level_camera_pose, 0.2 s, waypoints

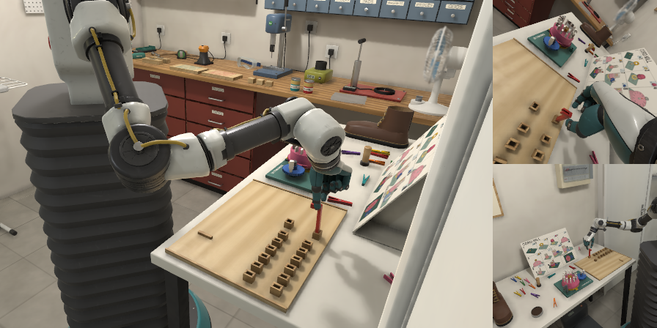R 194 422 679, 4 100 -3, 51 1 86, 14, tips 15 26 124, 15 68 125, 6 43 74, -10 40 66, -22 39 60. Base. Camera 535, 2 45 90, 100 -5 0
R549606420504600497551501586014t500500500i500500500m500500500r500500500l500500500 B500500500

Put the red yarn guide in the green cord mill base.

R549609420504600497551501586011t500504500i500496500m500501500r500500499l501500499
